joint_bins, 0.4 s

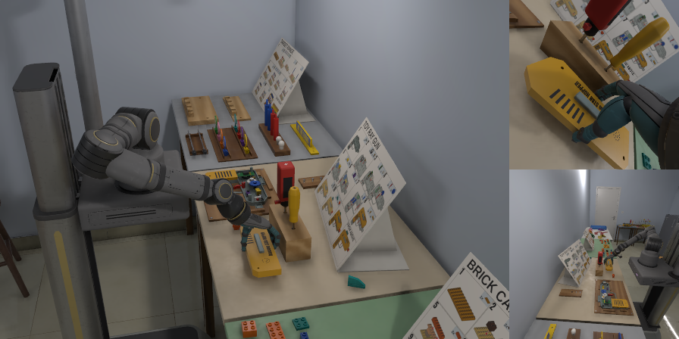R joints 115 76 62 136 51 -28 -138, 347 -175 46, 1 0 -100, 100 -2 1, 68, tips 13 -1 105, 20 81 106, 5 79 105. Torso joints 582. Base. Camera 91 -1343 901, 18 87 -46, 98 -21 -1

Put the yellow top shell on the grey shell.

123 60 136 144 201 181 83 170 128 128 128 128 128 128 128 128 128 128 128 128 128
